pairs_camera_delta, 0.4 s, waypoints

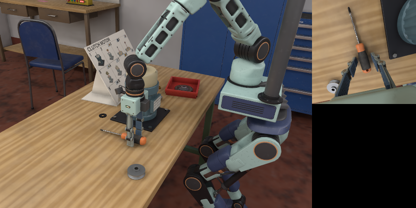R -81 124 1011, -4 88 47, 43 -41 81, 52. Base. Camera 606, 4 -88 -46

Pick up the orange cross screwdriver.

position x=+0 y=+0 z=+0 grip=-50 | base forward=+0 left=+0 turn_left=+0.0
